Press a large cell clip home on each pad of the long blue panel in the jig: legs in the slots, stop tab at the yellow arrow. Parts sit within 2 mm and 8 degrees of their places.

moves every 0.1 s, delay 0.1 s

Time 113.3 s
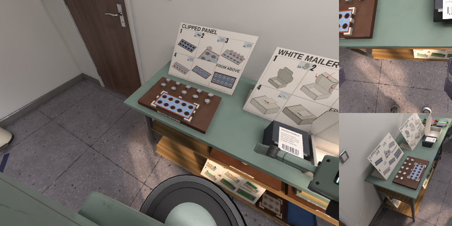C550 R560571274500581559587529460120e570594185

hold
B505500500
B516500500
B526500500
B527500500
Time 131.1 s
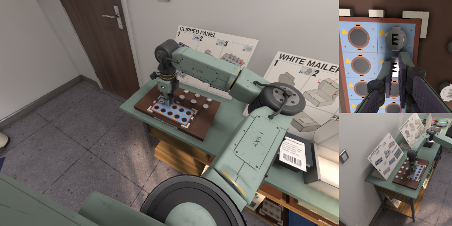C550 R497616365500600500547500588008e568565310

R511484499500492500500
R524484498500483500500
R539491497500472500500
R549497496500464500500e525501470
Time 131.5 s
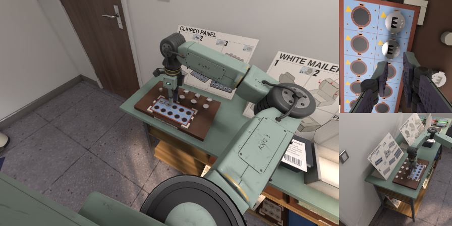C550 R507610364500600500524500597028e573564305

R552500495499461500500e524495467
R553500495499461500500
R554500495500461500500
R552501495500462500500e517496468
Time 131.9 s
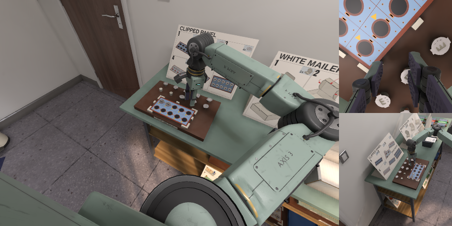C550 R529610362499600500467500595033e583564291

R543501496500468499500e512491474
R530501497500477499500
R516504498500487499500
R506506500
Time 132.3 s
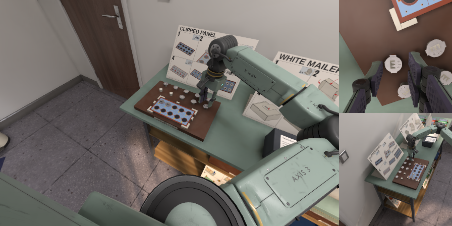C550 R543612361500600500436500577034e587564282

R500504500
hold
hold
hold
R500505500
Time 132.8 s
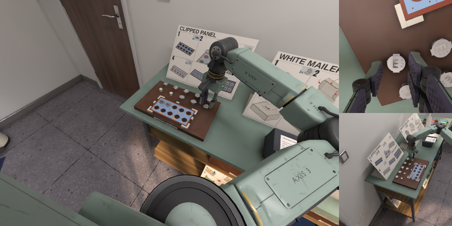C550 R543613361500600500436500577034e587564282

R499510500
R499510500
R500506500
hold
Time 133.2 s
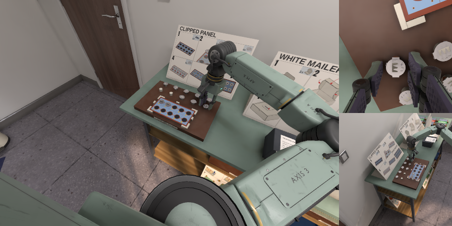C550 R543616361500600500436500577034e587566282

R500501500500499500483
hold
hold
hold
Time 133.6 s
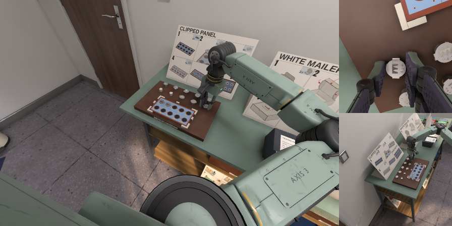C550 R543616361500600500435500576025e587566282

hold
hold
R500499500
R500495500
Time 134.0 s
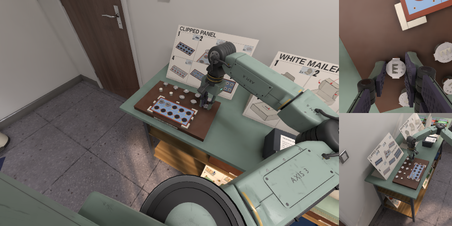C550 R543616361500600500435500576025e587566282

R498490500500502500500
R488488500500512500500
R475490500500524500500e492485511
R459494500500536500500e488479516
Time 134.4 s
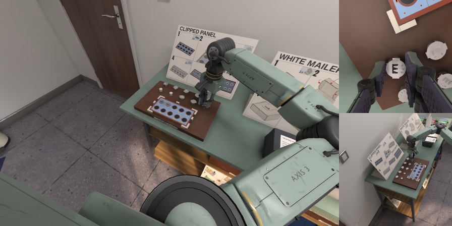C550 R538612361501600500450500586025e585562285

R447498500500546501500e483479523
R442500499500553501500e480480526
R442501499500554501500
R453502499500544501500
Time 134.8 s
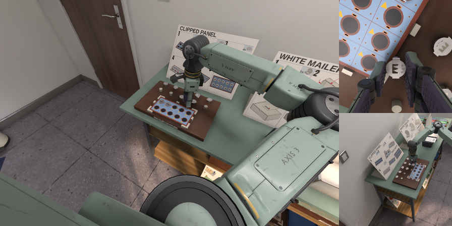C550 R514611360501600500521500598025e577552296

R466505500500532501500
R481507500500519501500
R493507500
R500504500
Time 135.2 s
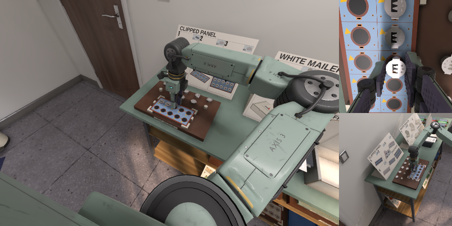C550 R505614360500600500550500587025e572550301

hold
hold
R500503500
R499506499500499500500
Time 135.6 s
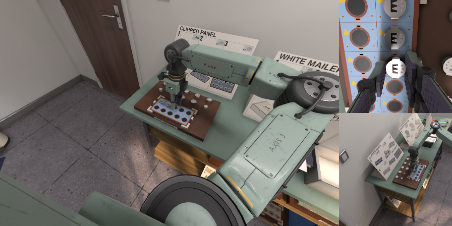C550 R505615360500600500550500587025e573551300

R499506499
R499504500500499500510
R500502500500500500506
R500501500
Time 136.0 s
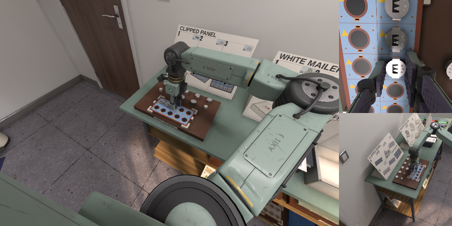C550 R504617360500600500549500587028e573552301

hold
R500500500
R500496500
R500492500500500500478
R500493500
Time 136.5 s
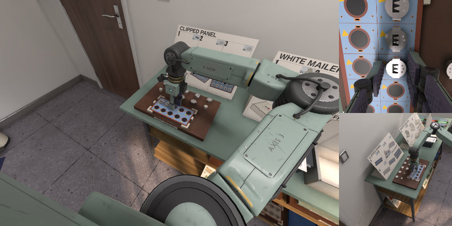C550 R504615360500600500549500587030e573551300

hold
hold
hold
hold
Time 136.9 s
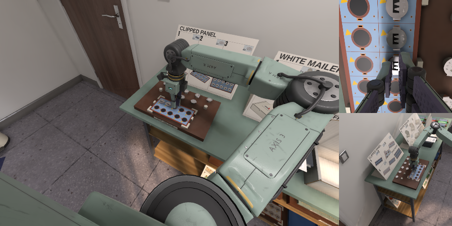C550 R504614360500600500549500587008e573551300

R500501500
R501504500
R501508500
R501510500
R500510500
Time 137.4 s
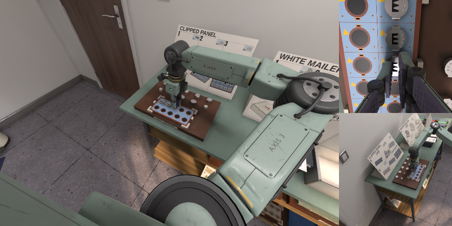C550 R505616360500600500549500587008e573551301

R500512500
hold
hold
R500500500
R502490501500500500526
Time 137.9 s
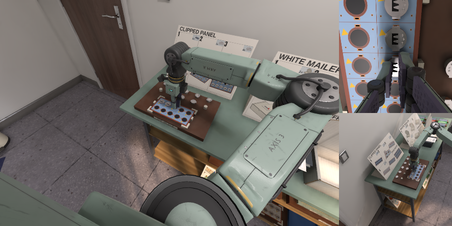C550 R505616360500600500549500587008e573552301

R512484505500499500500
R524484508500497500500
R540492514500496500500
R548498518500496500500
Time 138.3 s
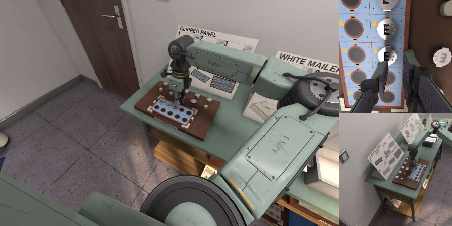C550 R512611363500600500547500588028e575550297

R545501517500496500500
R533502512
R517504506500498499500
R505505502
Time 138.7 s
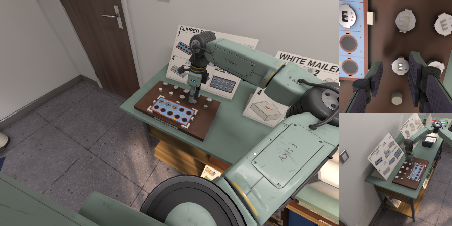C550 R529611369499600500543500590034e579553293

R500504500
hold
hold
hold
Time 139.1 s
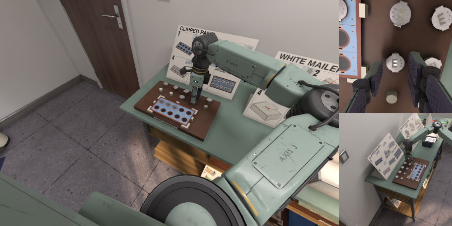C550 R529612369500600500542500591034e579553293

R499505500
R499510500
R499510500
R500506500
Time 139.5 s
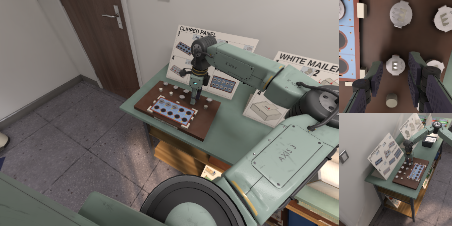C550 R529615369500600500542500591033e579555294

hold
R500501500
R500501500500500500483
hold
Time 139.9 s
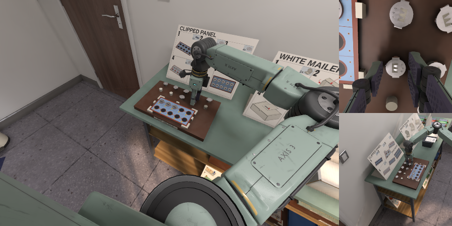C550 R529616369500600500542500591033e579555294

hold
hold
hold
hold
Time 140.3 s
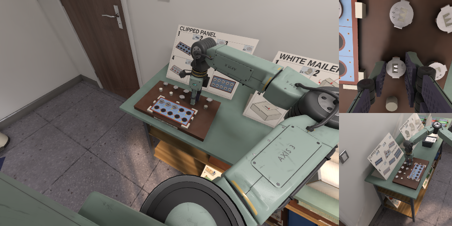C550 R529616369500600500542500591025e579555294

R500499500
R500494500
R499490499
R492489493500502500500
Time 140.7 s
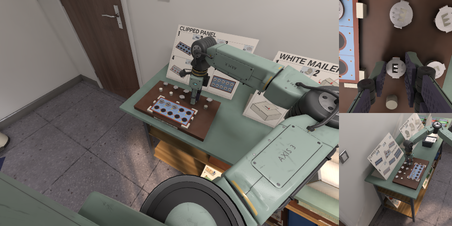C550 R529614369500600500542500591025e579554294

R484490486500503500500
R475494478500504500500
R468498473500505500500
R470503475500504500500
